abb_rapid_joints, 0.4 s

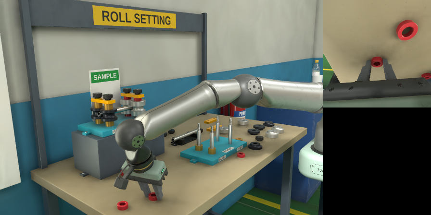R joints 33 74 24 36 -37 94 -32, 602 -341 867, -41 -11 -90, 26 -96 -1, 29. Torso joints 519. Base. Camera 1135 193 1272, -72 -66 -20, -67 74 -3
MoveAbsJ [32.8,73.7,23.5,36.4,-37.2,94.2,-32.3], vmax, fine, tool0;
g_MoveTo 29.0;
Set_torso [518.6];
Set_base [0.0,0.0,0.0];

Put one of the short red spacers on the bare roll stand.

MoveAbsJ [34.4,69.4,23.6,42.4,-36.6,93.0,-31.4], vmax, fine, tool0;
g_MoveTo 0.8;
Set_base [-0.1,0.0,0.0];
